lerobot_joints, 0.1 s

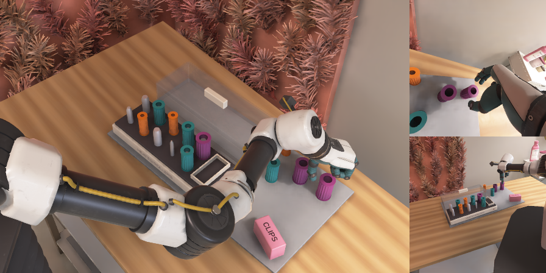R joints 4 55 63 24 -56 61, 350 -736 913, 0 1 -100, 33 -94 -1, 52, tips 15 13 124, 24 81 125, 6 80 125, -10 40 66, -22 40 59. Torso joints 453. Base. Camera -393 -491 1875, 66 3 -75, 5 -100 1
{"j1.pos": 4.2, "j2.pos": 54.8, "j3.pos": 62.6, "j4.pos": 23.8, "j5.pos": -56.4, "j6.pos": 60.9, "grip.pos": 55, "thumb_x.pos": 14.9, "thumb_y.pos": 13.1, "thumb_z.pos": 124.4, "index_x.pos": 23.7, "index_y.pos": 80.7, "index_z.pos": 125.5, "middle_x.pos": 6.0, "middle_y.pos": 80.3, "middle_z.pos": 125.2, "ring_x.pos": -9.8, "ring_y.pos": 40.1, "ring_z.pos": 65.9, "little_x.pos": -21.8, "little_y.pos": 39.5, "little_z.pos": 59.0, "t1.pos": 452.7, "forward.pos": 0.0, "left.pos": 0.0, "turn_left.pos": 0.0}

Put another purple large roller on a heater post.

{"j1.pos": 5.0, "j2.pos": 54.6, "j3.pos": 60.9, "j4.pos": 23.6, "j5.pos": -55.4, "j6.pos": 59.9, "grip.pos": 55, "thumb_x.pos": 15.0, "thumb_y.pos": 12.3, "thumb_z.pos": 124.3, "index_x.pos": 23.4, "index_y.pos": 80.9, "index_z.pos": 125.4, "middle_x.pos": 5.9, "middle_y.pos": 81.3, "middle_z.pos": 125.2, "ring_x.pos": -9.9, "ring_y.pos": 40.0, "ring_z.pos": 65.9, "little_x.pos": -21.6, "little_y.pos": 39.5, "little_z.pos": 59.1, "t1.pos": 452.7, "forward.pos": 0.2, "left.pos": 0.0, "turn_left.pos": 0.0}
